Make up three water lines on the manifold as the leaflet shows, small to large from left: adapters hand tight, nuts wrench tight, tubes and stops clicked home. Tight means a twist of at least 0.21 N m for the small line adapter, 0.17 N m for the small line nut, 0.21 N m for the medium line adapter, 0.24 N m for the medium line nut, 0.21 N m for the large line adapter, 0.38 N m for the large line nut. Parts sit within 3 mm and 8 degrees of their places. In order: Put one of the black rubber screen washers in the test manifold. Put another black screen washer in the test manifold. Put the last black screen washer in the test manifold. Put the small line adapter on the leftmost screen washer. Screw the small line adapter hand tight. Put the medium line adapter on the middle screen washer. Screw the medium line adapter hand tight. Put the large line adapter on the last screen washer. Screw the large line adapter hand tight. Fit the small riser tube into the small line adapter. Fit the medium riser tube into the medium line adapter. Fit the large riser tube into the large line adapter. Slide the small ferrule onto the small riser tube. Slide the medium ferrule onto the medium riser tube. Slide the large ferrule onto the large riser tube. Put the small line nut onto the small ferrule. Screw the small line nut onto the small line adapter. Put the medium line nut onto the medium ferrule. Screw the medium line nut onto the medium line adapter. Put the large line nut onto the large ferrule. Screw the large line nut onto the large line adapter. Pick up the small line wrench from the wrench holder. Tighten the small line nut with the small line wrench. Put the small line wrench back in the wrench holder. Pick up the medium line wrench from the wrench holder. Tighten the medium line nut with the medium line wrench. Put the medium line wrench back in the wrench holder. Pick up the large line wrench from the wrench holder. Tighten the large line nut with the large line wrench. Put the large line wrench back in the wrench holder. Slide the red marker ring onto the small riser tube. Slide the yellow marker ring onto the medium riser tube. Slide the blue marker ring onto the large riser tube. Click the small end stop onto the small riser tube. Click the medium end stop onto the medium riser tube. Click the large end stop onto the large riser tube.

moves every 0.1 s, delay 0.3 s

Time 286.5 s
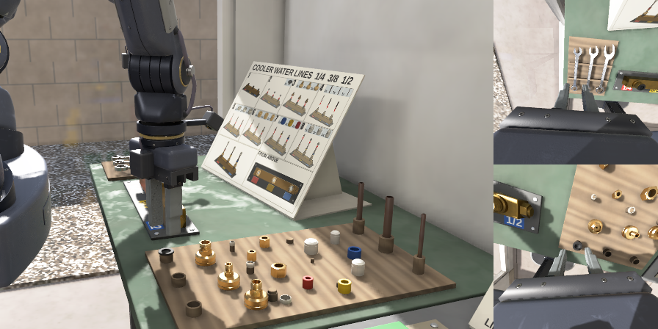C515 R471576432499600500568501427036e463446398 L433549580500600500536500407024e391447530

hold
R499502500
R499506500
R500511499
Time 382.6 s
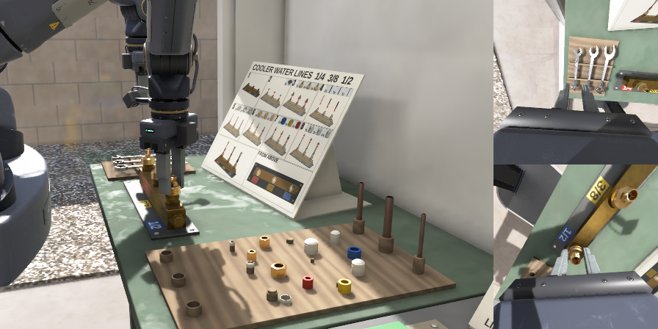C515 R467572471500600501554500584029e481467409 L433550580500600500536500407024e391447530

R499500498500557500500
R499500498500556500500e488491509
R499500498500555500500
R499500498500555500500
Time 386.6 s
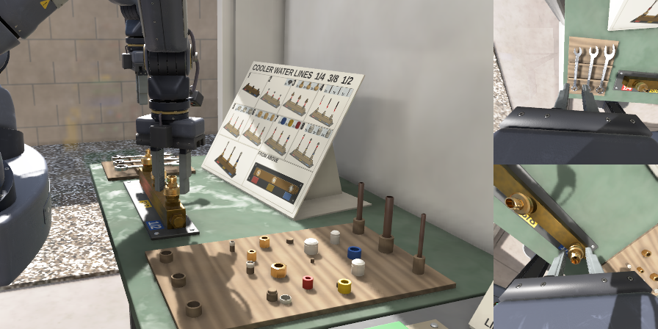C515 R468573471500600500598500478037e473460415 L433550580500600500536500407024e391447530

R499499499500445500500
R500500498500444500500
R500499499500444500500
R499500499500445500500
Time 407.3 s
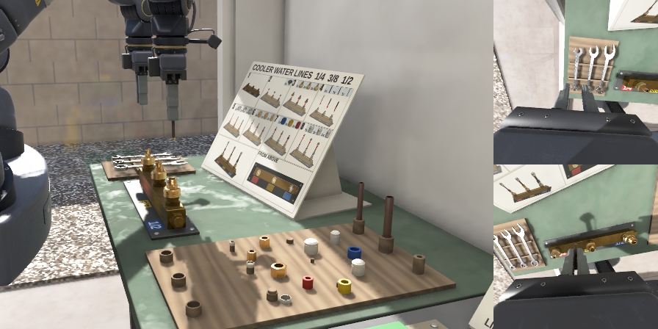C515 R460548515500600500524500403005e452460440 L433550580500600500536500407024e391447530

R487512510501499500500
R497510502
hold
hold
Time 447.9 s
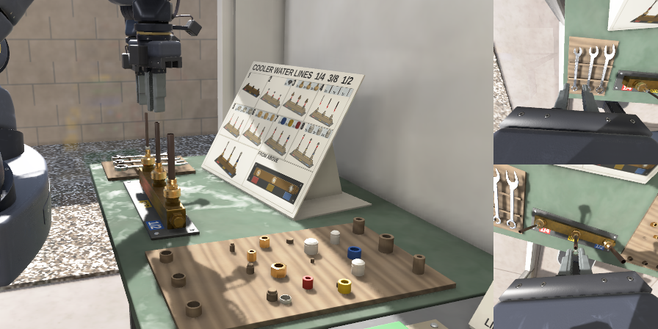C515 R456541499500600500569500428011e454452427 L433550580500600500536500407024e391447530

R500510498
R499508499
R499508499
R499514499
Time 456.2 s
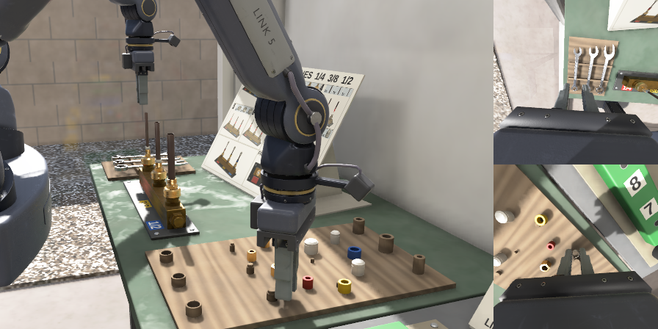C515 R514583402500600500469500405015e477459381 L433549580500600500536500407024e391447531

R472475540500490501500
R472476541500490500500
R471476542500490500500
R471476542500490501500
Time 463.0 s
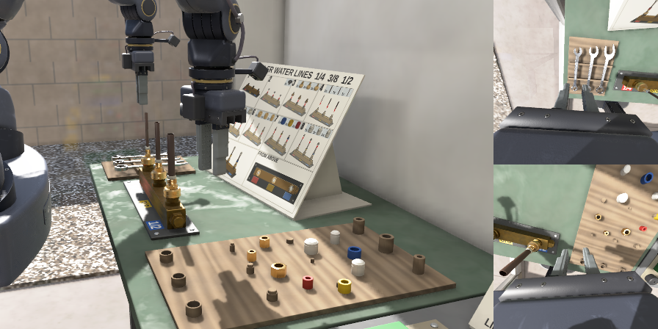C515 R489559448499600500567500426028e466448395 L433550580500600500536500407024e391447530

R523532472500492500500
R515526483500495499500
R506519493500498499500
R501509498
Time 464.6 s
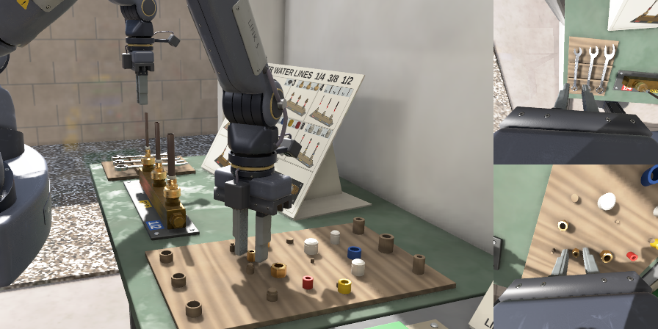C515 R503586432500600500579500438028e481463392 L433550580500600500536500407024e391447530

hold
hold
hold
hold
hold
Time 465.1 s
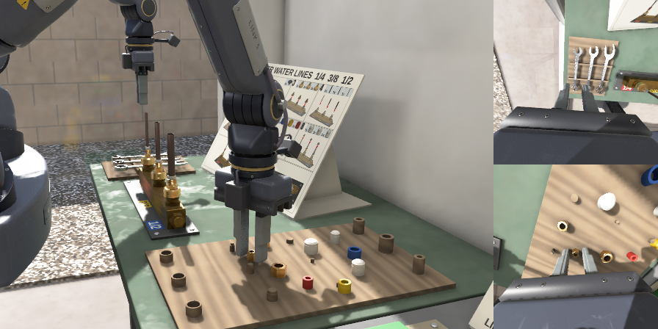C515 R503586432500600499579500438018e481463392 L433550580500600500536500407024e391447530

R499499499500500500496
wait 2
R500492500
R500482503501498500500
R501470511501494500500
R503462519500490500500
R504461527500485500500
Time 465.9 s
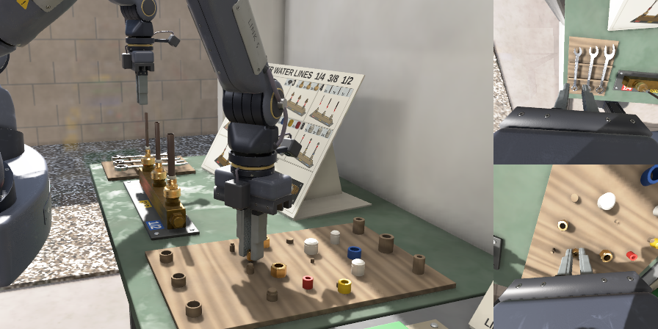C515 R503585432500600499579500438012e481463392 L433550580500600500536500407024e391447530

R503464533500482500500
R500468535500482500500e500500509
R496471536500482500500
R490476535500481500500
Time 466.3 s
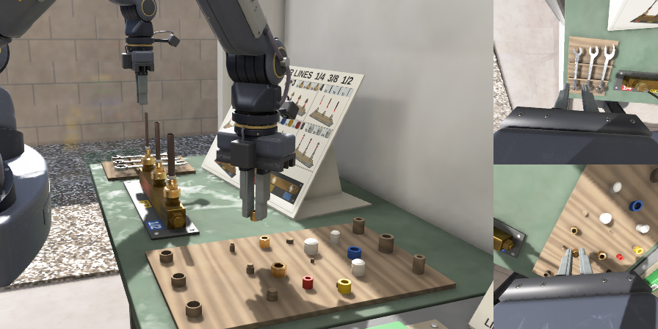C515 R504570440500600500587500451012e477458390 L433549580500600500536500407024e391447530

R483480536500481500500
R477483537500481500500
R473486536500482500500
R470489536500482500500
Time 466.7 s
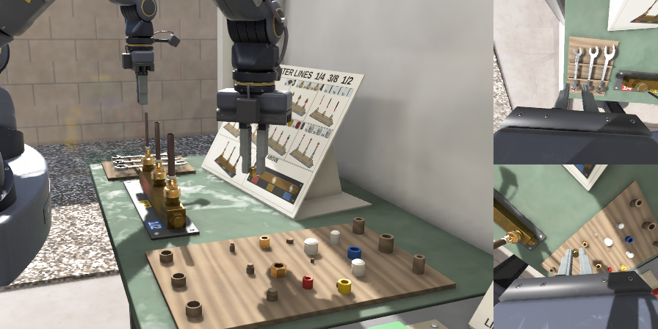C515 R503558456500600500597500476012e476457395 L433550580500600500536500407024e391447530

R469489538501481500500
R469489537501481500500
R468488537501481500500
R468489537500482500500
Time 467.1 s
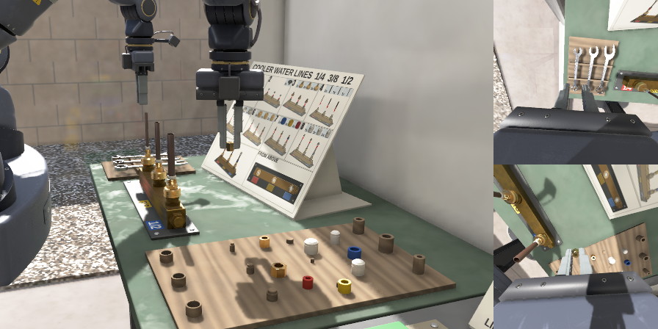C515 R492552472500600499600500504012e474457405 L433550580500600500536500407024e391447530

R469489537500482500500e494509529
R469489537501481500500e493511530
R469489537501481500500e490510531
R469489536500482500500e488511532
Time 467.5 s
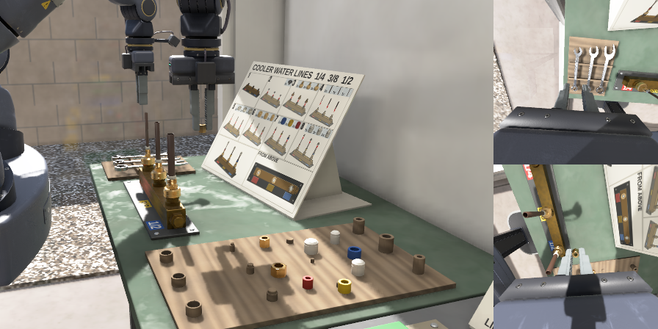C515 R478547488500600500595500531012e471459416 L433550580500600500536500407024e391447530

R468488537500481500500
R468489537501481500500
R469489537501482500500
R469490537501482499500
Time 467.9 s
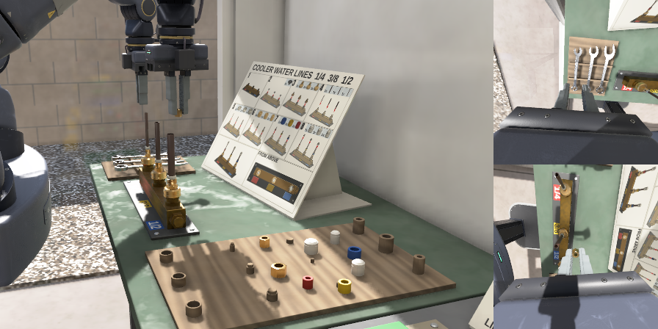C515 R465542504500600499583501556012e467463429 L433549580500600500536500407024e391447530

R472493533501483499500
R480502522500488500500
R490510510500494500500
R497508502
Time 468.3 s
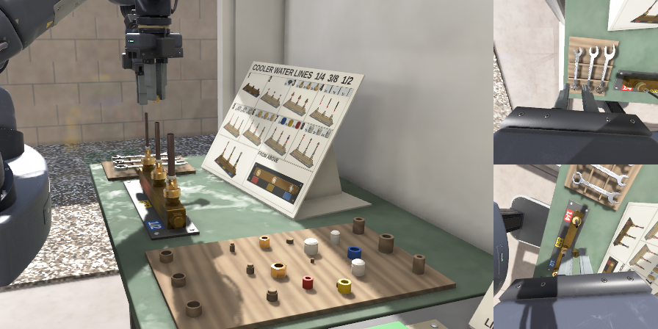C515 R452538521500600500564500577012e458469443 L433550580500600500536500407024e391447530

hold
hold
R500504499
R500509499
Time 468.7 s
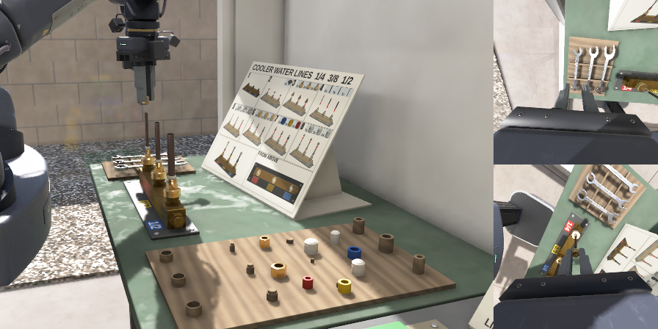C515 R446541527500600500554500584012e453473450 L433550580500600500536500407024e391447530

R500512498
R499511498
R499511498
R499510499
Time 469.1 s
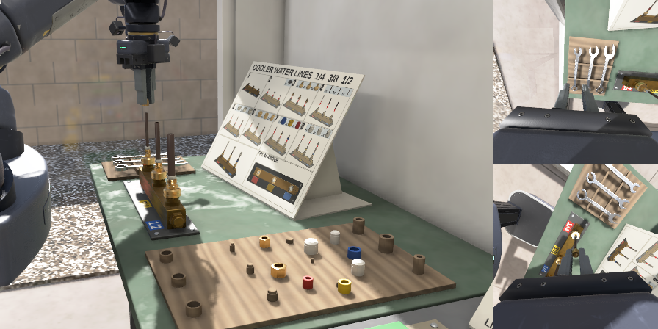C515 R446543527500600500555500584012e453474450 L433550580500600500536500407024e391447530

R500510499500497500500
R500510499500494500500
R500511499501489500500
R499512499501484500500
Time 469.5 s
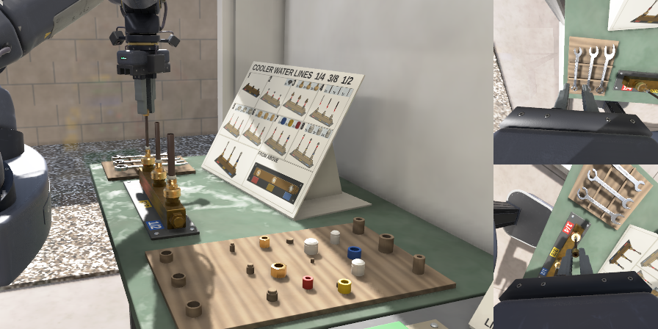C515 R446548527500600500555500584012e454475450 L433550580500600500536500407024e391447530

R499514498500481500500
R499514499500481500500e506512503
R499513499500482500500
R500513499500482500500
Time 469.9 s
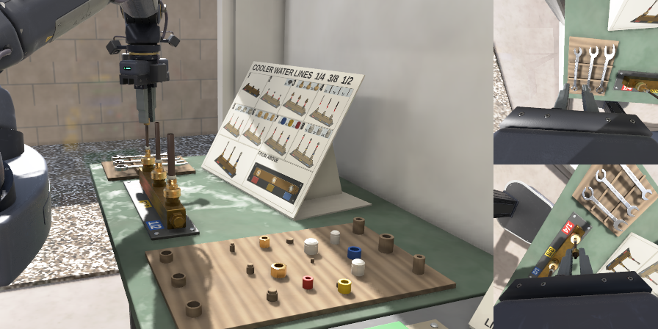C515 R446553527500600500541500591012e456477451 L433550580500600500536500407024e391447530

R500513499500482500500
R499513499501483500500
R499510499501487500500
R500507499500492500500
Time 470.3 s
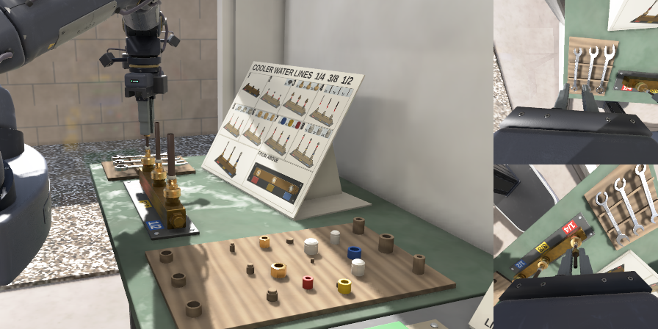C515 R446559527500600500514500599012e458482452 L433550580500600500536500407024e391447530

R500505499500496500500
R499505499
R499505498
R499504498500504500500
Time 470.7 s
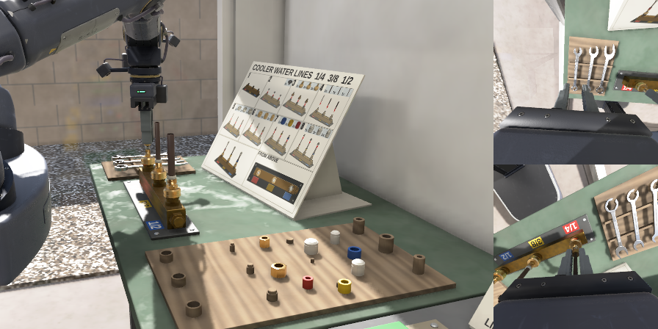C515 R446564527500600500494500600012e459485453 L433550580500600500536500407024e391447530

R500502499500523500500
R499500499500543500500
R499500499500552500500e494496502
R499500499500554500500
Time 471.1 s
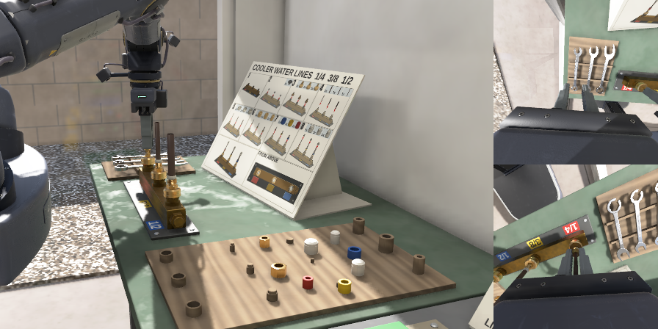C515 R446566527500600500495500600012e459485453 L433550580500600500536500407024e391447530

R500501498500555500500
R499501498500554500500
R499501498500553499500
R499501498500555500500e492496503
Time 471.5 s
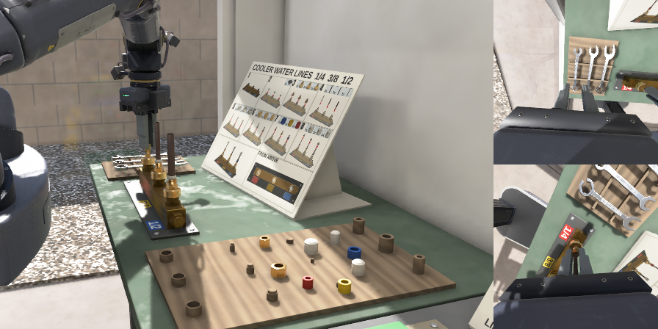C515 R446566527500600500561500579012e456483453 L433550580500600500536500407024e391447530

R499501498500555500500
R499501498500555500500
R499501498500554500500
R499501499500555500500
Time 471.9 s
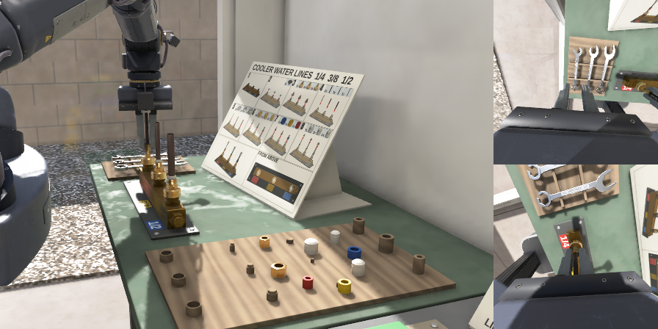C515 R446566527500600500599500511012e453479454 L432550580500600500536500407024e391447530

R499501499499555501500
R498501499500554500500e491498504
R498501499500554500500
R498500499500554500500
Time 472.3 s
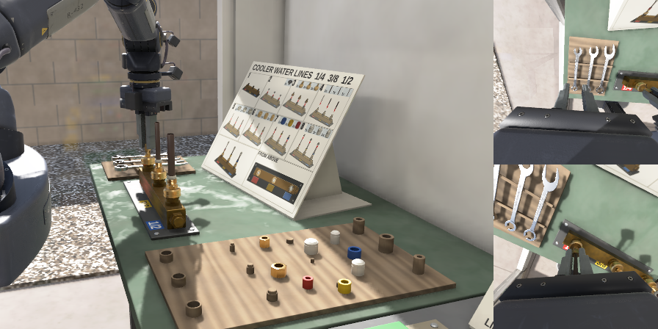C515 R446566527500600500576500435012e448477455 L433550580500600500536500407024e391447530

R498501499500555500500
R498501499500555500500
R498500500501554500500
R498500500501555500500
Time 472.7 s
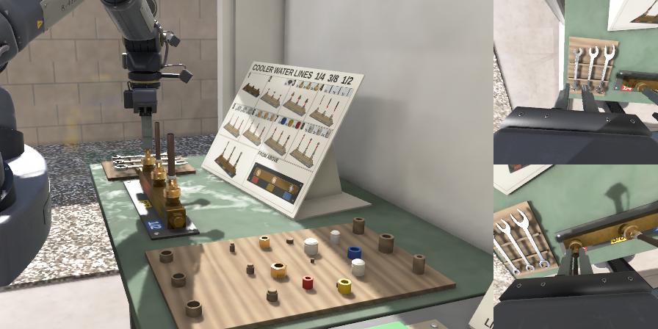C515 R446566527500600500506500400013e444475456 L433550580500600500536500407024e391447530

R499500500500554500500
R499500500500552500500
R499500500501533500500
hold
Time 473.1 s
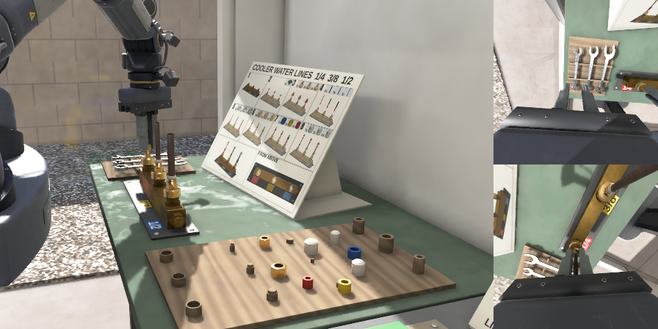C515 R446566527500600500432500426012e438473457 L433550580500600500536500407024e391447530

hold
hold
R499500499500500500514
R499500499500500500511
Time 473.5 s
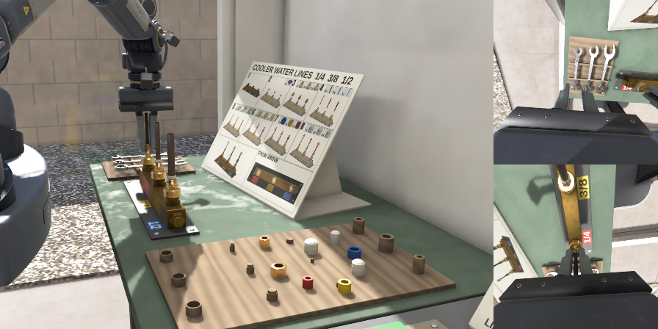C515 R446566527500600500405500468012e434472458 L433550580500600500536500407024e391447530

hold
hold
R500499499
hold
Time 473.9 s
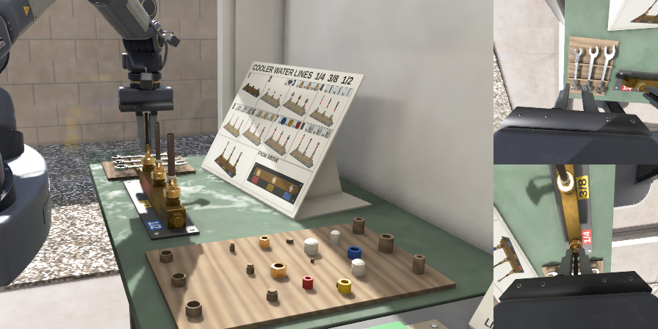C515 R446566527500600500405500468012e434472458 L433550580500600500536500407024e391447530

R500498499500487500500
R500498499500466500500e512503498
R499499498500452500500
R500499498500447500500
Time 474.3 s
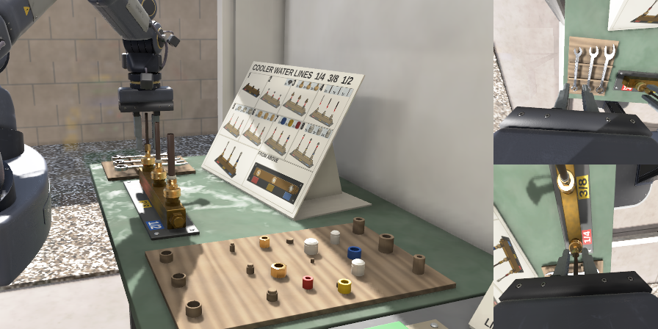C515 R446566528500600500406500466023e434473458 L433550580500600500536500407024e391447530

R499499498500446500500
R500499499500446500500
R499499499500446500500
R499499499500446500500
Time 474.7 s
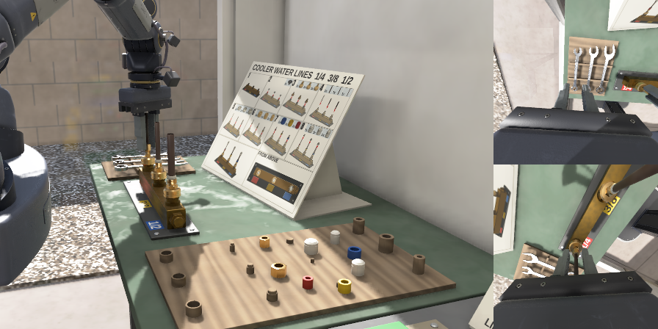C515 R446566527500600500450500413023e439473457 L433550580500600500536500407024e391447530

R499499498500445500500
R500500498500446500500e515508497
R500500499500446500500
R500499499500447500500
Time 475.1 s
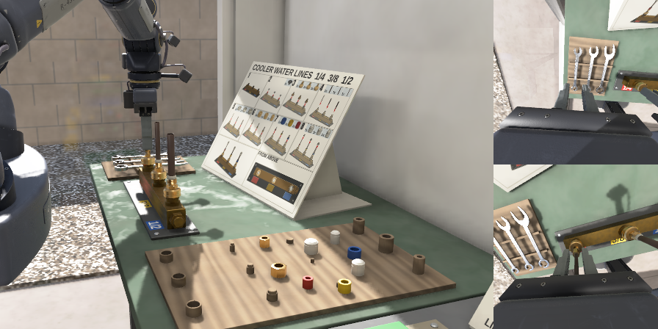C515 R446566528500600500529500404023e444475456 L433550580500600500536500407024e391447530

R499499499500446500500
R499500498500446500500
R499500498500445500500
R499499499500446500500
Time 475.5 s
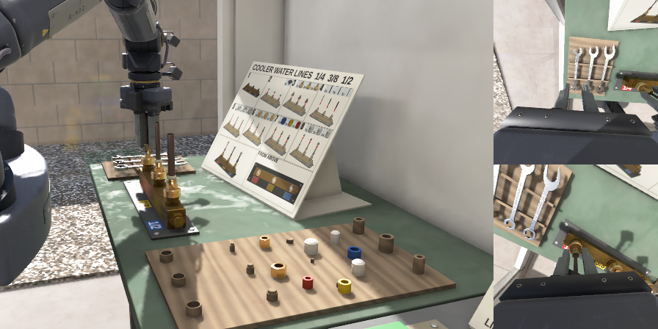C515 R446566528500600500589500454023e449478455 L433550580500600500536500407024e391447530

R500499499500446500500
R500499499500446500500e510511499
R499499499500447500500
R500499499500447500500
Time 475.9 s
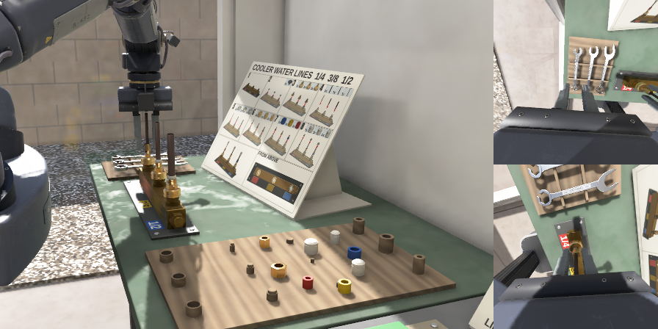C515 R446566527500600500595500533023e453480454 L433550580500600500536500407024e391447530

R499499499500446500500
R499499499500445500500
R499500498500445500500
R500500498500445500500
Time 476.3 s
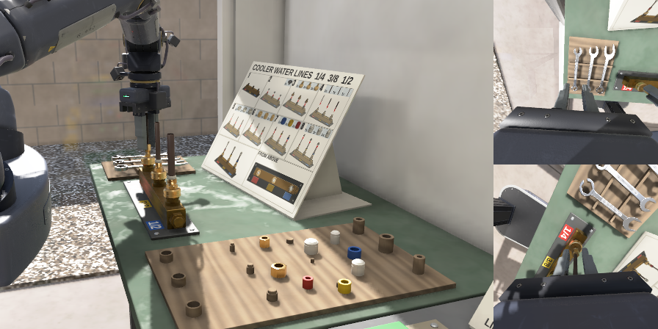C515 R446566527500600500543500590023e457484453 L433550580500600500536500407024e391447530

R500499499501447500500e508510499
R500499499501447500500
R499499499500458500500
R499499499500479500500
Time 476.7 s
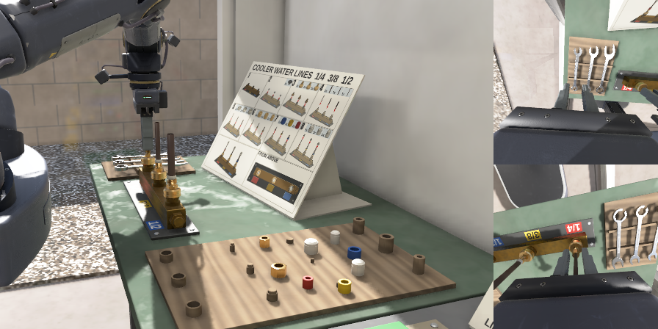C515 R446566527500600500463500593023e459486453 L433550580500600500536500407024e391447530

hold
hold
hold
R499499499500501500486
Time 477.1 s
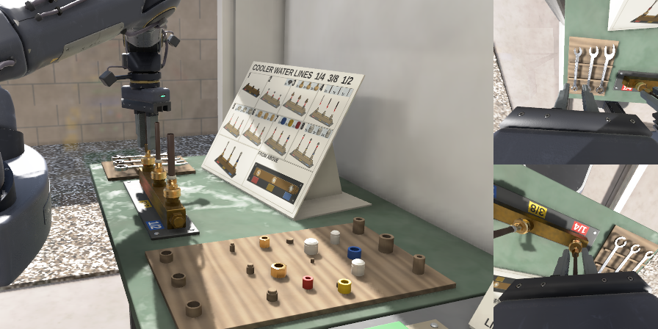C515 R446566527500600500424500565023e461489453 L433550580500600500536500407024e391447530

hold
hold
hold
hold
hold
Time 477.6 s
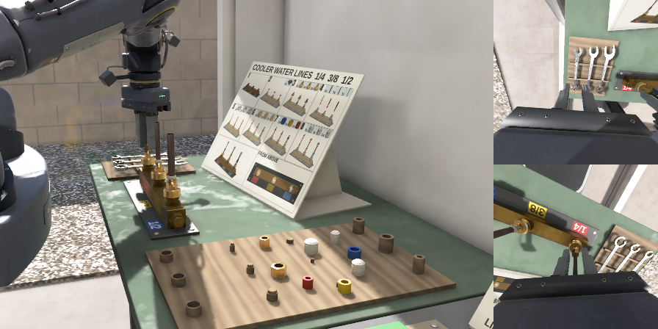C515 R446566527500600500425500566019e461489453 L433550580500600500536500407024e391447530

R499500499500512500496
R499500499500533500500
R499500498500549500500
R499499498500553500500e496495501
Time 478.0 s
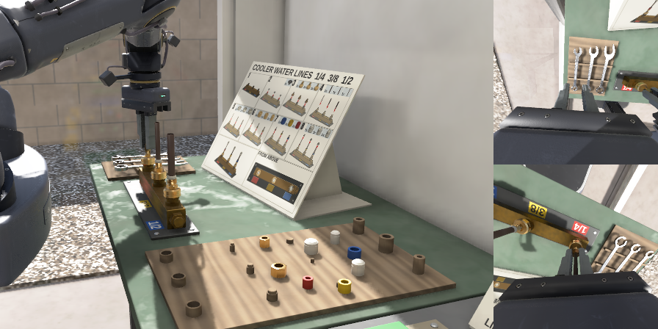C515 R446566527500600500426500567012e461489453 L433550580500600500536500407024e391447530

R499499498500554500500
R499499499500555500500
R499499499500554500500
R499499499500555500500
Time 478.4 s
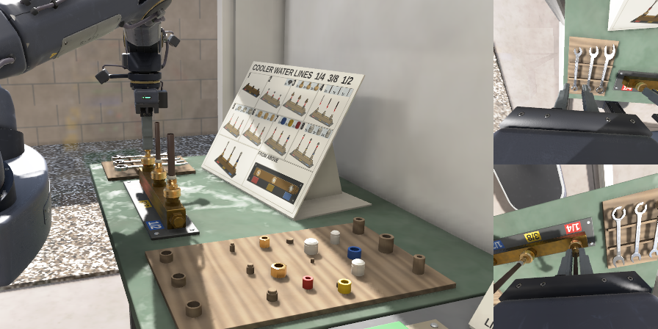C515 R446566527500600500487500599012e460487453 L433550580500600500536500407024e391447530

R499499499500554500500e493495503
R499499499500554500500
R499499499500554500500
R499499499500555500500
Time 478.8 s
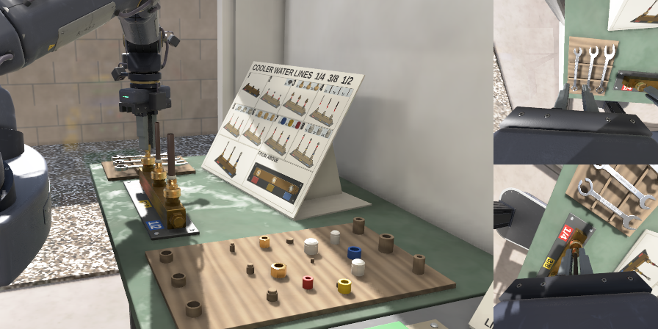C515 R446566527500600500563500578012e456483453 L433550580500600500536500407024e391447530

R499499498500554500500e493496502
R499499498500554500500
R499499499500555500500
R499500499500554500500
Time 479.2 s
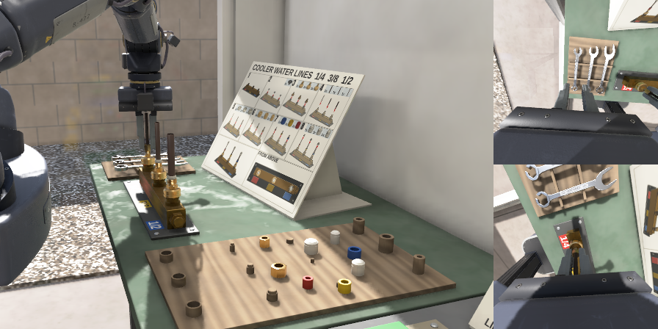C515 R446566527500600500600500509012e453480454 L433550580500600500536500407024e391447530

R499500499500554500500
R499500499500554500500
R499500499501555500500
R499499499501553500500
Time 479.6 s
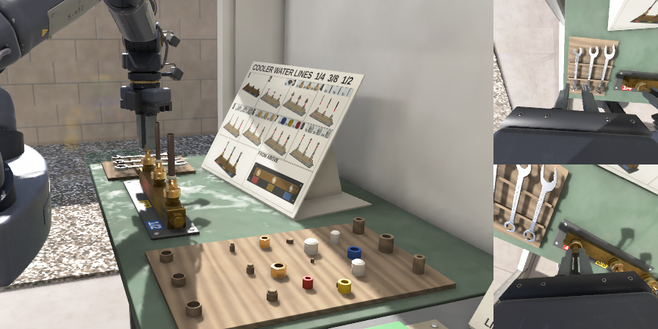C515 R446566527500600500576500434012e449477455 L433549580500600500536500407024e391447530

R499499499500555500500e491497503
R499499499500553500500
R499499499500554500500
R499500499500555500500
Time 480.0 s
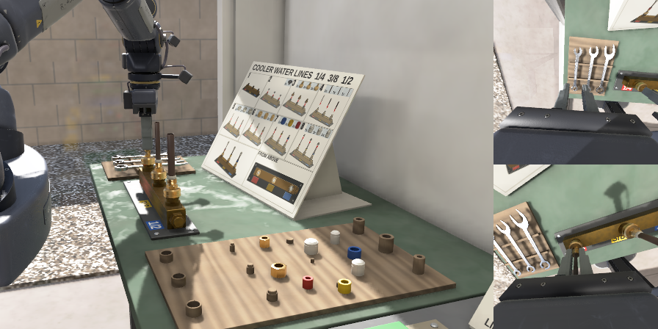C515 R446566527500600500504500400012e444475456 L433550580500600500536500407024e391447530

R499500498500554500500
R499500498500555499500
R499500498500542500514
R499500498500520500511
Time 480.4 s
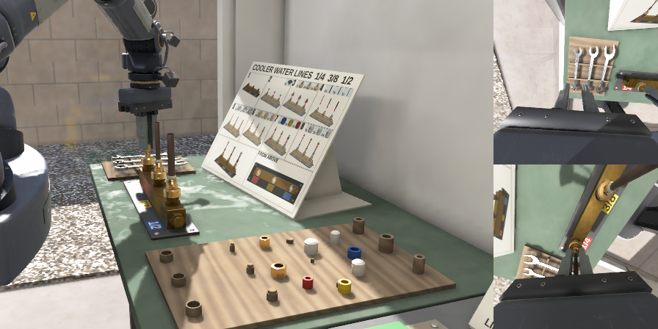C515 R446566527499600500431499428012e439473457 L433550580500600500536500407024e391447530

R499499498500505500500
hold
hold
hold
